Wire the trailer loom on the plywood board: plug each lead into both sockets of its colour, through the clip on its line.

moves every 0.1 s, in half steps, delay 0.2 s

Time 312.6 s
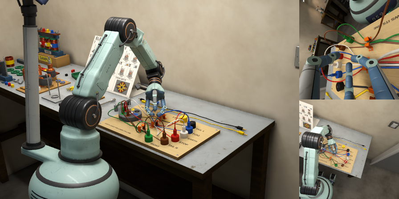C522 R502674633499550413500587550024t500466646i511506646m489506647e471582634

Ri498499500
hold
R500502500
R499510493
R497518486501498498500
R496520483503496499500
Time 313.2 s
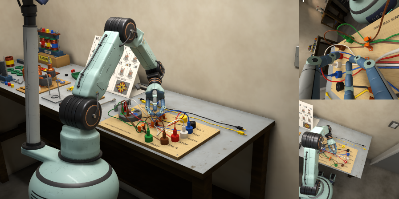C522 R501674633499550413500587550018t500466646i508504647m492504647e471582634

R495518485504494500500
R499518487506488500500
R501518487509482499500
R503518486514470502500
R507518488520462504500
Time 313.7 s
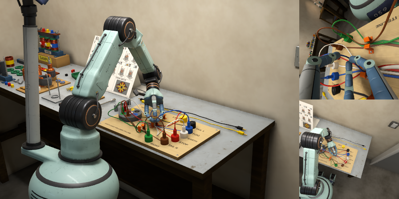C522 R501681628507554416496584554018t500466646i508504647m492504647e469580633

R510516491522458505500
R513516494521460506500
R509514499515472506500
R504512500509486504500
R495508496506504502500
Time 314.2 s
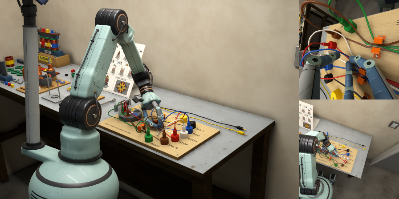C522 R504686626530568433472573562018t500466646i508504647m492504647e463571625

R487502490502520501500
R486494492498526499500
R488486497496526498500
R490472509496522498500
R495460522496518498500
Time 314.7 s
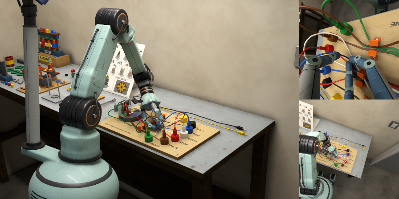C522 R502686625521569431480572566018t500466646i508504647m492504647e464571625

R501448539496516498500
R507446552498516499500
R507454546499514502500
R505466535499510502500
R503484519
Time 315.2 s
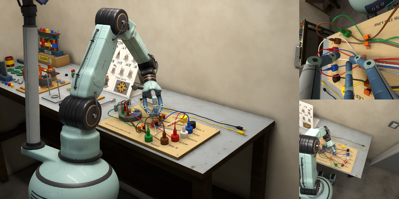C522 R501673634510567427491574567018t500466646i508504647m492504647e464571625

hold
R500500500
hold
R501496498503504499500t500505500i510506500m490506500
R501478498522526494500t500511500
R503456497545550490500t500511500
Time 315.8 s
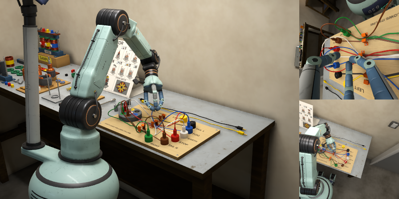C522 R502670638508567426493574567018t500466646i508504647m492504647e464572626

R503442499558568489500t500501500i502502500m498502499
R500436506563580489500t500499499i495497498m505498497
R498438521562584491500t500501500i499500500m501500500
R498444532561586494500t500507499i495497498m505497498
R499450540556582501500t500511497i492495495m508495496
